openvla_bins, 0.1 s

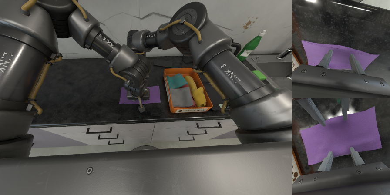R -40 -73 639, 0 78 63, -100 0 0, 53. L -39 12 582, 0 30 95, -100 1 0, 53. Base. Head -3 56. Camera 522, 0 -56 -83

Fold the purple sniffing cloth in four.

128 129 130 128 128 128 123 128 129 130 130 128 128 124 128 128 128 128 128
